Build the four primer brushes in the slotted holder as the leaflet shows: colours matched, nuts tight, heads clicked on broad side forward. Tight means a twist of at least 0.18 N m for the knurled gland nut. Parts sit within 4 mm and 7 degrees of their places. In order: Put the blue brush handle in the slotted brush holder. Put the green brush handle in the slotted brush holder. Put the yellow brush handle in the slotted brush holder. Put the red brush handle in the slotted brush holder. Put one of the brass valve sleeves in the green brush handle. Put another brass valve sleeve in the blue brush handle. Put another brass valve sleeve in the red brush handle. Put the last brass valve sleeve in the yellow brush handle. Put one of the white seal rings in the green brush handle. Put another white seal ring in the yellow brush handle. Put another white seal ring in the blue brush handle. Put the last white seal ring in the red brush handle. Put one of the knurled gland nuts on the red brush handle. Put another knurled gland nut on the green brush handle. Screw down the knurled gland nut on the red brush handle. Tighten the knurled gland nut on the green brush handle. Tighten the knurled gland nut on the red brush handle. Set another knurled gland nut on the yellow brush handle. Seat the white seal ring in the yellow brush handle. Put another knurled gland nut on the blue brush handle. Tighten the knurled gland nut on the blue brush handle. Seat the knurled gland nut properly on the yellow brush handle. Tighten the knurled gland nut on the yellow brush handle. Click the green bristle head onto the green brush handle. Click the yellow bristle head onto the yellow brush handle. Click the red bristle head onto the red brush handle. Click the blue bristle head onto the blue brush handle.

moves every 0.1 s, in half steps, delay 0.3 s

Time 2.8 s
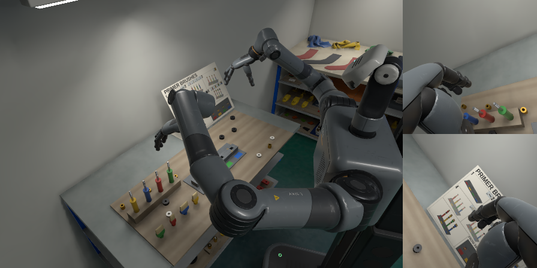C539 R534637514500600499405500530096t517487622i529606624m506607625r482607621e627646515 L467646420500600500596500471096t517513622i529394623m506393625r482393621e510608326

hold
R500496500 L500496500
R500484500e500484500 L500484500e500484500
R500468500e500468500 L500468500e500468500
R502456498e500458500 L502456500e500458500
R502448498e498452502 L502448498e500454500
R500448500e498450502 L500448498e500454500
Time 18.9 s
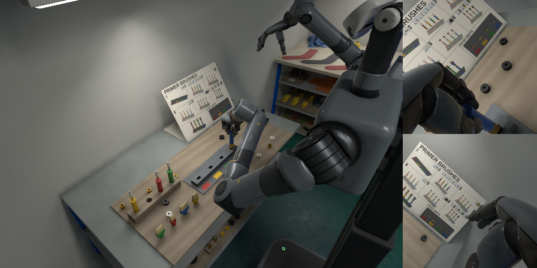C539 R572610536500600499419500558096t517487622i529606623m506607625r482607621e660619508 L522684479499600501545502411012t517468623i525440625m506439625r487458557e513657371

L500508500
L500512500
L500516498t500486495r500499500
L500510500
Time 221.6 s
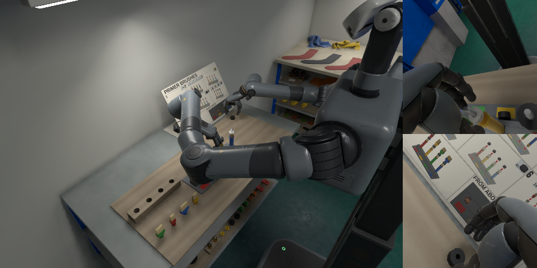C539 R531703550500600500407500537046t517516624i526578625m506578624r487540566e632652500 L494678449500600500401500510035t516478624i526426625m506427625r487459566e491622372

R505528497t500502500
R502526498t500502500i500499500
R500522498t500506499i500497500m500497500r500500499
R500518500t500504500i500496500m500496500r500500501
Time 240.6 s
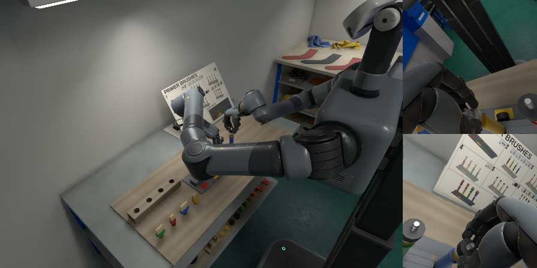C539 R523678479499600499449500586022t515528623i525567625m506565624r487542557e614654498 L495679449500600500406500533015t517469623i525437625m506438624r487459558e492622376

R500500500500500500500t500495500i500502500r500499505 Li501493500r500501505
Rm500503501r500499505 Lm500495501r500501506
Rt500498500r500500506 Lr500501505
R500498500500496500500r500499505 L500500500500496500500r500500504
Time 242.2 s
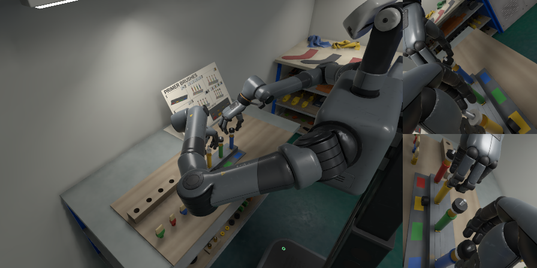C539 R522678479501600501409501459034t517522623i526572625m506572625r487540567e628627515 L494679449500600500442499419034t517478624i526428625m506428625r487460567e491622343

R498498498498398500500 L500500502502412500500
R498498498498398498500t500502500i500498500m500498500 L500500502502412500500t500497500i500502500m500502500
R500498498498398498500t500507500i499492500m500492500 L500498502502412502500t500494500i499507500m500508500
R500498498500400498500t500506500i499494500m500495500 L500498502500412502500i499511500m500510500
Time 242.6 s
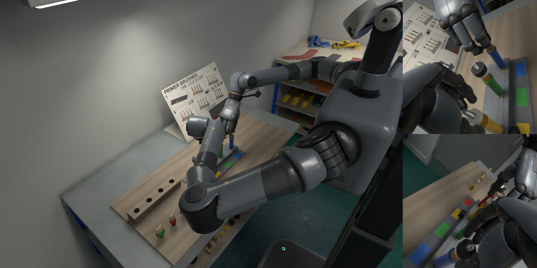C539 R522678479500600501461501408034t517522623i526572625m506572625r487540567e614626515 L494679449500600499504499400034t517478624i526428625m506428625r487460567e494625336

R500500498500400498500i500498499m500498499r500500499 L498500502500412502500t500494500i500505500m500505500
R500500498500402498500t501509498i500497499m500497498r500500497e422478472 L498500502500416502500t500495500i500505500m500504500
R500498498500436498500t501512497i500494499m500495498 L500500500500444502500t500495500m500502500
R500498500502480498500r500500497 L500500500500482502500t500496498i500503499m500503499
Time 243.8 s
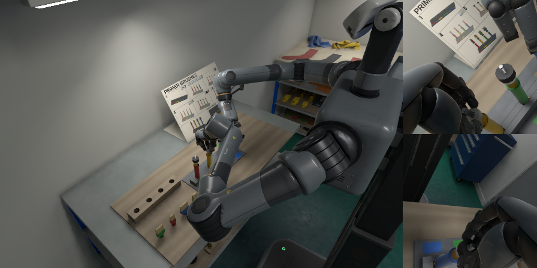C539 R522678479500600501497501400020t516529623i525566624m506564624r487540560e608625514 L494679449499600499536500407014t517469623i525437624m506440623r487460562e495629336

R502502500500600502500r500501499 L500500500500588500500
R502500498498598502500e559526491 L502500500500586500500r500499498
R501500496497600504500e545564476 L502498500500586498500
R500500498499602504500 L502498500500588498500
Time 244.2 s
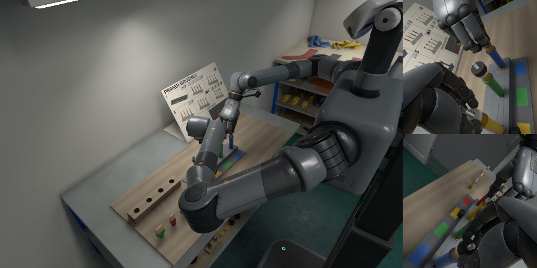C539 R522678479501600501428501430019t516529623i525566625m506564624r487541557e625622516 L494679449499600500472499404014t517469623i525437624m506440624r487460559e491620340

R500498500502604502500 L502498500500590498500r500499499
R500498500502604502500 L502500500500590498500
R500498500502604502500 L502500500500590500500
R500498500502604500500t502509498r500501500 L502498500500590500500t501491498i500506499m500503499r500499499
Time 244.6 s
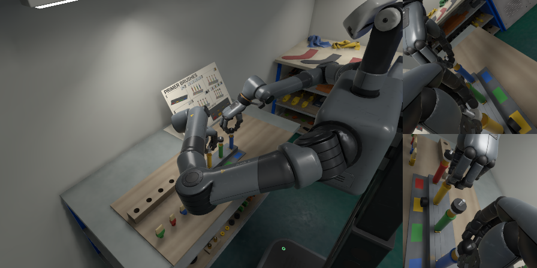C539 R522678479501600499401501488019t516529623i525566625m506564624r487542557e631632513 L495679449499600500425500434014t517469623i525437624m506440624r487459558e489620349

R500498500502604500500t501504499i500498499m500498499 L502498500498590500500t501496499i500502499m500501499e512492584
R500498500502600500500t500499500i500501500m500501500r500499500 L502500498498588500500t500501500i500499500m500499500r500501500
R500498498502568500500t500499500r500499500 L502500500500560500500t500501500r500501501
R501498496502528500500t500499500i500502500m500502500 L502500500500524502500t500502500i500498500m500498500
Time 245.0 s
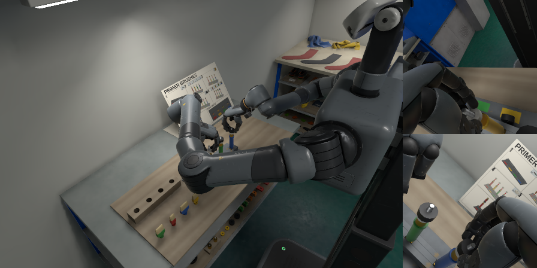C539 R523678479500600499427501568019t516529623i525566625m506564624r486543557e618650502 L495679449500600501400500503014t517469623i525437625m506440624r486457557e491621371

R500498498t500498500i500502500m500503500 Lt500502500i500498500m500497500
Rt500495500i500505500m500505500 Lt500504500i500495500m500495500
Rt501495500m500505500r500499505 L500498500t500507500i501493500m500491500r500501504
R500500500t501496500i500503500r500498506 Lr500502506
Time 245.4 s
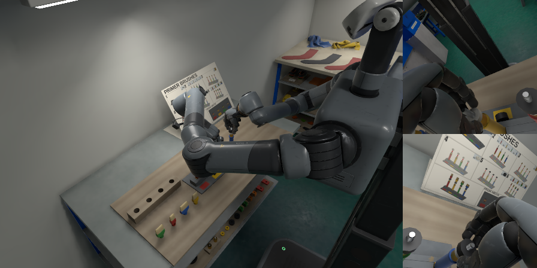C539 R523678479499600500459500591023t516527623i525568625m506566624r487542557e611655496 L495679449500600500407500537018t517472623i525436624m506438624r487458557e492621377

Rr500499508 Lt500503500r500502506
Lt500501500r500500505
R500500500500478500500r500500504 L500500500500482500500r500500504
R500500500500436498500e553466543 L500500500500448500500e490500459
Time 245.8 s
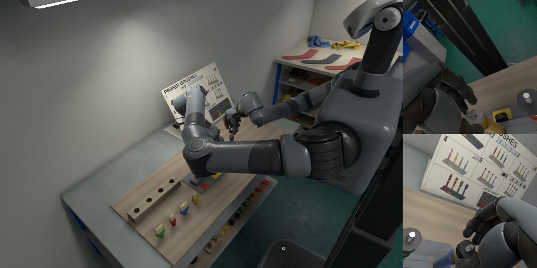C539 R523678479500600500459500591033t517522623i526572625m506571624r487540562e611655496 L495679449500600500407500537032t517478623i526429624m506429624r487460562e492621377

R500500500500408498500 L502500498500424500500
R500500498500398500500 L502498498500418500500
R500498498498396500500 L500500500500416498500e491500423
R500498498498396500500 L498500500502416498500
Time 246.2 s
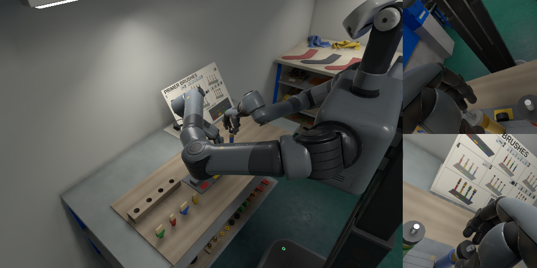C539 R522678479501600501433500575033t517522623i526572625m506571624r487540566e619649503 L495679449500600500401500512033t517478623i526428624m506429624r487460566e490621370

R500498498498398502500 L498500500502416498500
R500500500498398502500 L500500500500416500500
R498500502498398500500 L500500500500418500500
R498498502500402500500 L500502500502420500500
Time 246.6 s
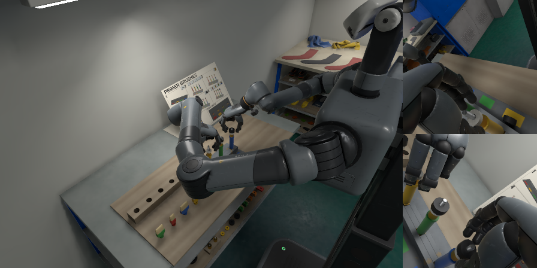C539 R522678479501600500400501507033t517522623i526572625m506571624r487540566e631635512 L495679449500600500412500452033t517478623i526428624m506429624r487460566e489621353

R498498502498402500500 L498502500502418500500
R498498500498398500500 L500500500502418500500
R498496498498396500500 L502498502502418498500
R498498498498396500500 L502500502502416498500
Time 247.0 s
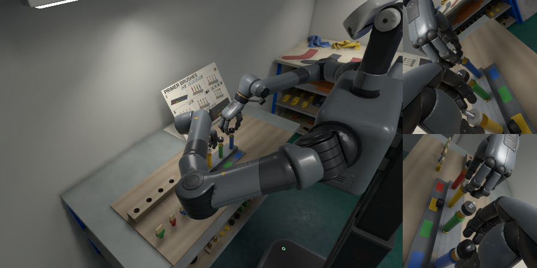C539 R522678479500600501422501438033t517522623i526572625m506571624r487540566e624625516 L494679449499600499457499410033t517478623i526428624m506429624r487460566e491619340

R498498498498396498500t500504501i499495500m500496501 L500500502502416500500t500496500i500504500m500504500
R498498498500398498500t500510501i499489500m500490501 L500498502500416502500t500490500i499510500m500509500
R500498498500398498500t500503500i500498500m500499500 L500498502500416502500t500498500i500501500m500500501
R500500498500396498500t501508498i500496499m500496499r500500498e414480471 L500500502500416502500t501494499i500502500m500502500r500499498
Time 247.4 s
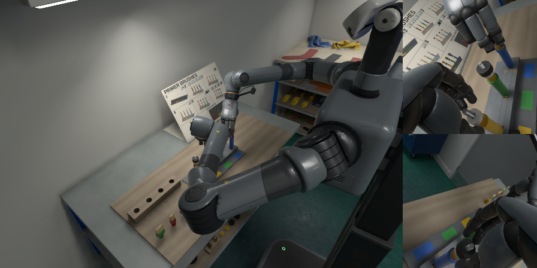C539 R522678479499600500487500401033t517522623i526572625m506571624r487540566e607626513 L494679449501600500517500402033t517478623i526428624m506429624r487460566e494625336

R500500498500416498500t501512496i500494498m500496498r500500497e431466478 L500500502500432502500t500499500i500503500m500502500r500499500
R500500498502456498500t501513496i499492498m500494498 L500500502500466502500t500497500i500504500m500505500r500500501
R502500498502506498500r500500497 L502500500500506502500i500505500m500504500
R502500500500556498500i499491498m500497499r500500497 L502500500500548502500t500497500m500504500
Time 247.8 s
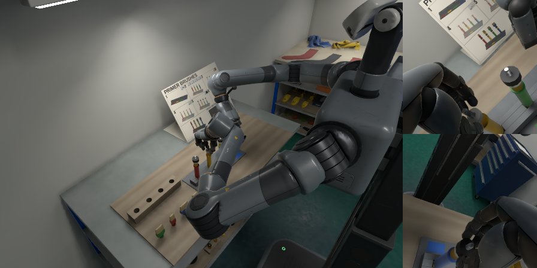C539 R522678478499600499559500419022t517528623i525567625m506566624r487540566e590623508 L494679449501600500571500430023t517472623i525433624m506432624r487460566e496636343

R502500502500588500500 L502500498500574500500t501500500i500501500m500501500
R502498502500598502500t502510498r500500497 L502498498500582500500t501495499i500502499m500502499r500500498e487444463
R500500502500600502500 L502498498502584500500t501490497i500504498m500504498r500500497
R500500500500602502500 L502500500502586498500t501488497i500505498
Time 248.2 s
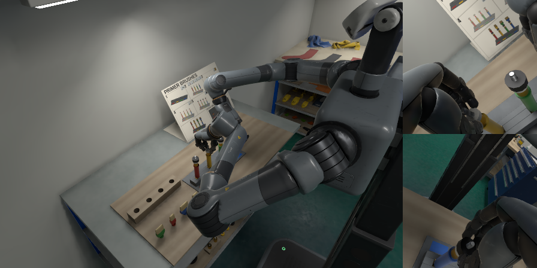C539 R522678478501600500544500410018t516530623i525567625m506563623r487540562e596623511 L494679449500600500560500420017t517471623i525437625m506437625r487460567e495632339

R502500500500600502500t503511497i499493498r500501498 L502500500500584498500t500488497i500506499m500505498r500500497
R502500500498600502500 L500498498500584500500r500500497
R502500500498600502500 L500498498500582500500r500500497
R502500498500598502500t504511497r500501498 L502498500500582498500t501490497r500500497
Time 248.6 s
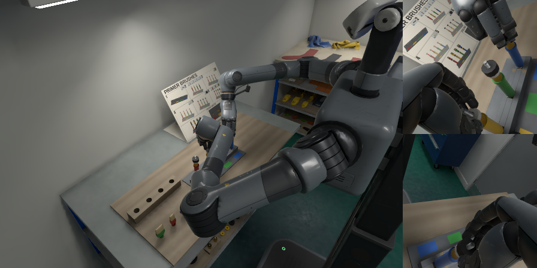C539 R522678479500600501471501404018t515529623i525566625m506563624r487540559e615623516 L494679449500600500501500400015t517469623i525438624m506438624r487460564e492620337

R500500498500596502500e552518494 L502498500500582498500r500500497
R500500498499594504500 L502498500500582498500
R500498498499596504500 L502498500500582498500r500499497
R500498498502598502500 L504498501500582498500
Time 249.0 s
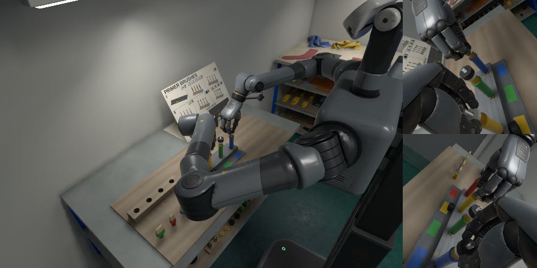C539 R522678479501600500414501449018t516530623i525566625m506563624r487542557e628623516 L494679449499600500444499417014t516469623i525438625m506438624r487460561e489617346

R500498500502600502500 L504500501500584500500
R500498500502602502500 L502500500500584500500e506500583
R500498500502602502500t502507498i500495498m500498499r500501500 L502500500498584500500t501493498i500504499m500503499r500499500
R500498500502602500500t500502500i500499500m500499500r500501500 L502498498498586500500t500498500i500501500m500501500r500499500
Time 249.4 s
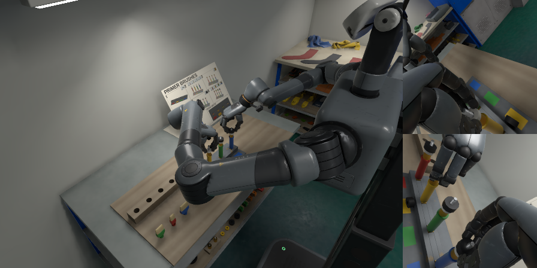C539 R523678479501600500402501518018t516530623i525566625m506563624r487542556e629636511 L495679449500600501406500465014t516469623i525438625m506438624r487459557e489620361

R500498498500588500500t500499500i500501500m500501500r500499500 L502498498500576500500t500501500i500499500m500499500r500500501
R500496498502550500500t500499500i500501500m500502500r500499500 L502500500500544502500t500501500i500498500m500499500r500501500
Rt500498500i500502500m500503500 L502500500t500502500i500498500m500498500
R500498498t500498500i500503500m500503500 Lt500502500i500497500m500497500
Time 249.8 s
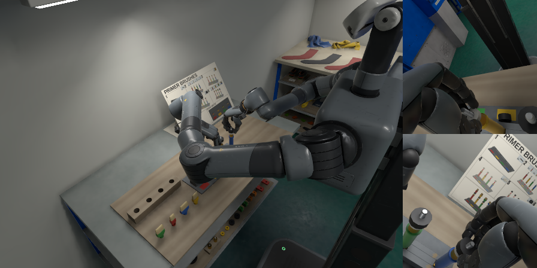C539 R523678479500600499433500575019t516529623i525567624m506563623r486543556e618647505 L495679449501600501402501519015t516469623i525438625m506437624r487458557e491620373

Rt501495500i500505500m500506500r500500503 Lt500507500i501492500m500493500r500500502
R500500500500502500500t501495500i500503500m500506501r500499505 Lt501507500m500493500r500501505
Rr500498506 Lr500500507
Rr500499506 Lr500501506
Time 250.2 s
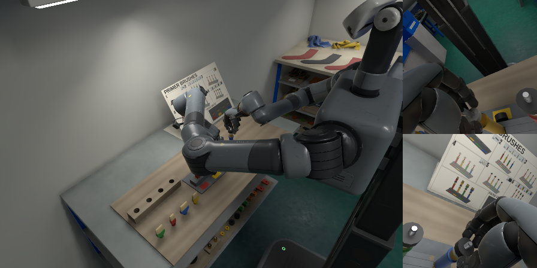C539 R523678479500600500451500587025t516527623i526570625m506566624r487542556e612650501 L495679449500600500407500537021t516472623i525435625m506435624r487459557e492620377

Rt500499500m500501500r500500505 Lr500500504
R500500498500486500500r500500504 L500500500500490500500r500500503e496492491
R500500500500446498500e542468533 L500500500500456500500
R500500500500412498500 L500500498500426500500
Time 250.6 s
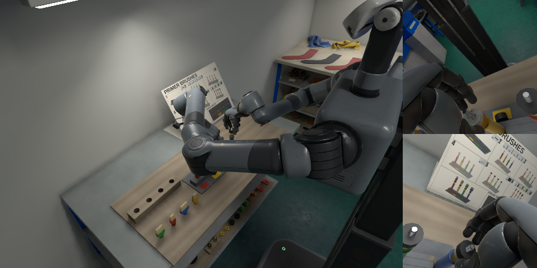C539 R523678479500600500452500588033t517523623i526572625m506571625r487540562e612650501 L495679449500600500407500537033t517478623i526428625m506428624r487460564e492620378

R500500498500398500500 L500498498500414498500
R500498498500394502500 L502498498500412498500
R500498498498394500500e552422537 L500500500500412498500
R500500500498396500500 L498500500500412500500
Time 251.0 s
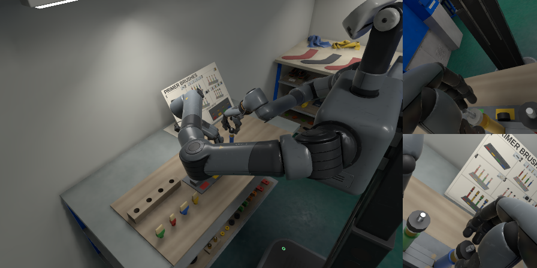C539 R522678479501600500418501557033t517522623i526572625m506572624r487540566e624641509 L495679449499600500400499500034t517479623i526428625m506428624r487460567e489620366

R498500502498400500500 L498500500500416500500e501486423
R498498502498404500500 L500500500502418498500
R498498502498404500500 L500502500502420500500
R498498502498404502500 L500502500500420500500
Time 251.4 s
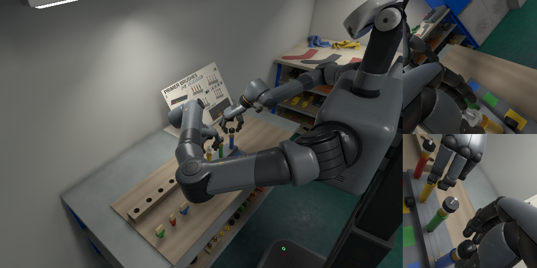C539 R523678479501600501400501492033t517522623i526572625m506572624r487540566e630629514 L495679449500600499416499445034t517479623i526428625m506428624r487460567e489620354

R498496500498402502500 L500500500502420500500
R498496498498400500500 L500500500502418500500
R498496498498398498500 L502500500502416500500
R498498498500396498500i500499500m500499500 L502498502502414500500i500502500m500501500
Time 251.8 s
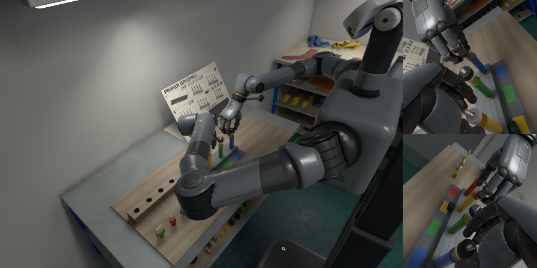C539 R522678479500600501437501423033t517522623i526572625m506572624r487540566e620621517 L494679449500600499469499405034t517479623i526428625m506428624r487460567e490616339

R498498498500394498500t500506500i499493500m500494500 L500498502502412500500t500494500i499507500m500506500
R498498498500394498500t500508500i499491500m500492500 L498500502500412500500t500489500i499506500m500511500
R500498498500394498500t500504500i500498500m500499500 L498500502500410502500i499506500m500505500
R500500498500396498500t500499500i500498500m500498500e418464470 L500498502500412502500t500497500i499506500m500505500e507548558
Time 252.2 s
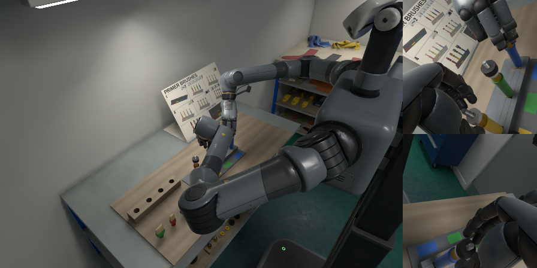C539 R522678479499600500508500400033t517522623i526572625m506571624r487540566e601623512 L494679449500600500532499405033t517479623i526429625m506429624r487460567e493626337

R500500498500426498500t500499500m500498500e442450482 L500498502500438502500t500498500
R500498500502468498500t500504499i500495499m500496499 L500500502i500502499m500502499
R502498498502526498500t501510498i499493498m500495498r500500497e510484510 L500502500500518502500t501491497i500503498m500503498r500500497
R502500500500576500500t501514497i499492498m500495498 L502500500500558502500t502487496i500505498m500505498
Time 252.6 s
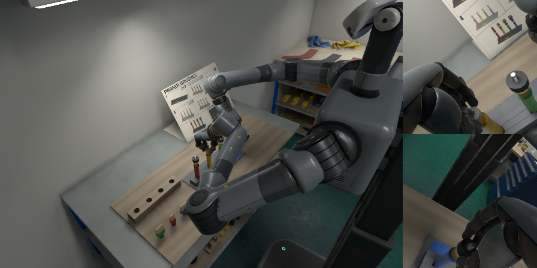C539 R522678478499600499570500428024t517526623i525567625m506567624r487540566e588620508 L494679449501600500578499438017t517470623i525435625m506436625r487460567e495634344

R500500502500602500500t502512497r500500497 L502500498500578500500r500500497
R500498502500610500500i499491498m500497499r500500497 L504498499500584500500i499507498r500500497
R500498502500612502500t503511497m500497499r500500497 L504498499502584500500m500505499r500500497e490444467
R502500500500612502500 L500500498502584498500m500505498r500500497
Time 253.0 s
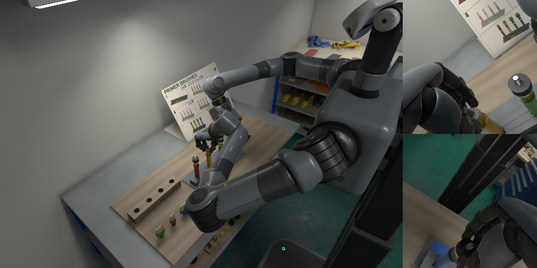C539 R522678478500600500552500415019t516528623i525565625m506562623r487540564e593616511 L494679449500600500567500426014t517468623i525436625m506439624r487460564e494630340

R502500500498610502500r500500497 L500500498500584498500r500500497
R502500500498606502500 L500500498500580500500
R500498500498578502500 L500498500502558498500r500499497
R500498498497536504500r500501498 L500498500502528498500
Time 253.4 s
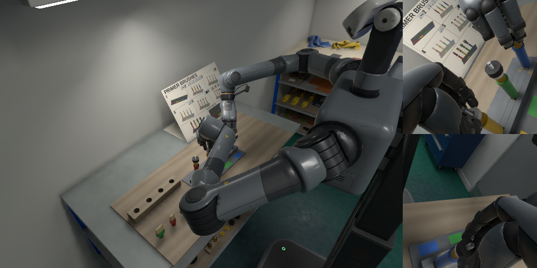C539 R522678479501600501472501404018t516528623i525565625m506561623r487540561e613615517 L494679449500600500511500401014t517468623i525436625m506440624r487460561e491618337

hold
Lt500490497r500499499
Rt504511497r500501499 Lt500492498i500506499m500503499
Lt500494499i500505499m500502500r500499499
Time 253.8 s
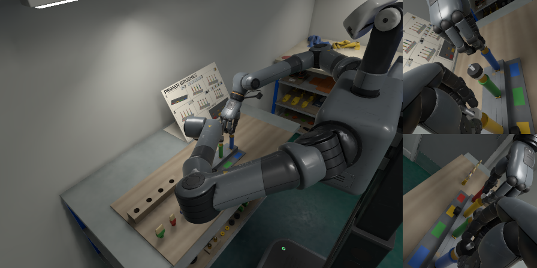C539 R522678479500600499433500426018t516529623i525565625m506561623r487541558e621613518 L495679449500600501476501403014t517468623i525436625m506440624r487459558e490615338

Lr500499499
R500498498 Lm500502499
L500500500
hold
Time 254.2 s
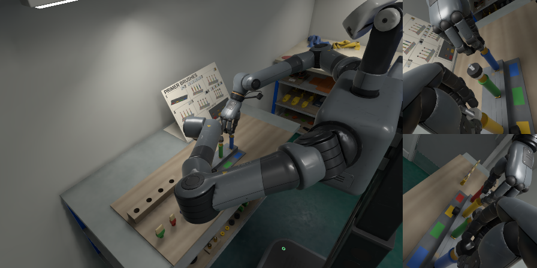C539 R522678479500600499433499426018t516529623i525565625m506561623r487542557e621613518 L494679449500600501476501403015t516469623i525436625m506439624r486458557e490615338

R502498500
hold
hold
R500500500502536498500 L500500500498526500500
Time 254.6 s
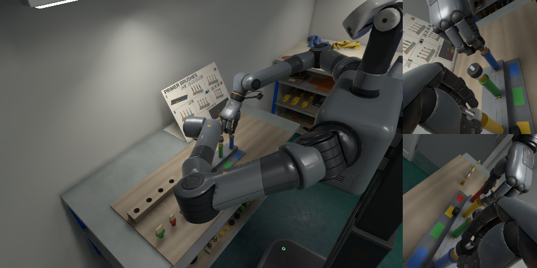C539 R522678479500600499433499426018t517529623i525565625m506561623r487542557e622613518 L494679449500600501476501403015t516469623i525437625m506439624r486457556e490615339

R500500500502572498500e539504500 L500500498498554500500
R502498498500586502500e547546491 L502500498500566500500t501491498m500503499
R502498498500592502500e543592480 L504498501502572500500t501490497i500505498
R502498500500600502500 L504500501500576500500t502489496i500506498m500504498
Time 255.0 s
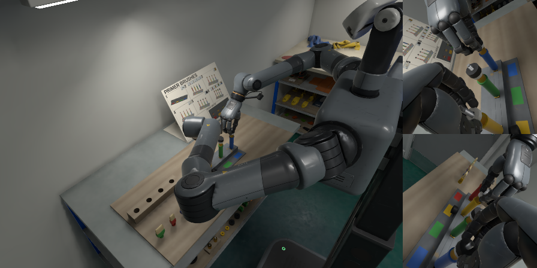C539 R522678479501600501421501439018t517529623i525565625m506561623r487542557e625613518 L494679449500600500464500407015t516469623i525437625m506439624r486457556e489614342

R502498502502606502500 L502500500500580500500t502489497
R500496502502610502500 L500498498500582500500t501489497i499508498m500506498
R500496500502612502500 L500498498498584500500
R500498500502612502500t502507499i499494499m500498500r500501500 L500500498498584500500t501492498i500505499m500503499e506500583
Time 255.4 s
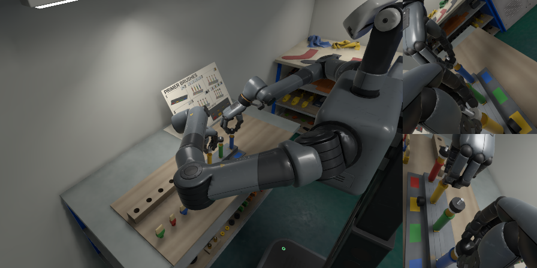C539 R523678479501600499400501494018t517529623i525565625m506561623r487542557e630626515 L495679449500600501425500434014t516468623i525436624m506439624r486457556e488616350

R500498500502610500500t500502500i500499500m500499500r500501500 L500500498498584502500t501498500i500501500m500500499
R500498498502584500500t500499500i500501500m500501500r500499500 L500500500498560502500t501500500i500499500m500499500
R500498498502502498500t500499500i500502500m500502500r500499500 L500500500498492502500t500501500i500498500m500498500
R500500498502428498500t501498500i500502500m500503500 L500500498498432502500t500501499i500497499m500498500e490496437
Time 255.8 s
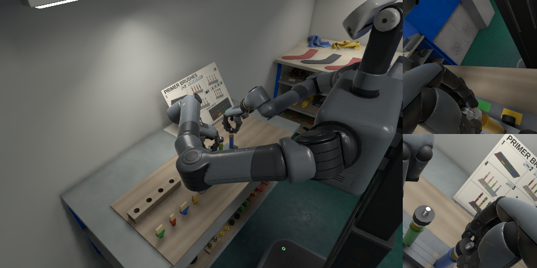C539 R523678479499600499435500576019t517528623i525565625m506561623r487542557e615646505 L495679449501600501400501498014t516469623i525437625m506440624r486457556e490618370

R504500499502398498500t500498500i500503500m500503500 L503500496500406500500t500502500i500497500m500497500
R505498497500392498500t500495500i501506499m500507500r500500502 L502500498500402500500t500507500i501493500m500492500r500501503
R500500498500390500500t500495500i500505499m500507501r500499505e566424537 L498500500500400500500t500507500i500495500m500492500r500501505
R498502500498392500500t500497500i500503499m500506501r500500506 L496500501500402500500t500506500m500493501r500501505
